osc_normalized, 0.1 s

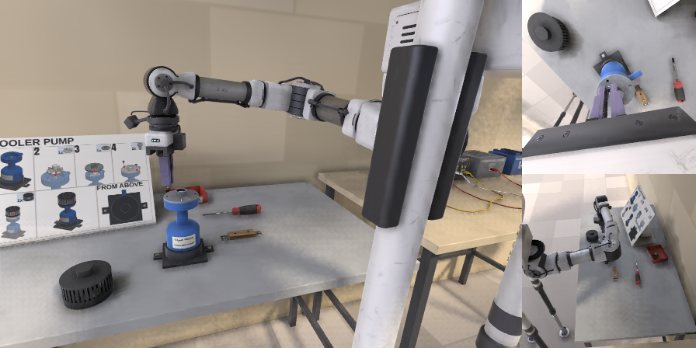R 590 374 211, 0 0 -100, 93 -38 0, 7. Base. Camera -93 407 441, 88 -36 -31, -36 -93 4

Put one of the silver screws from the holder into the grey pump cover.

[0.002, 0.002, 0.001, 0.000, 0.000, 0.000, 0.91, 0.000, 0.000, 0.000]
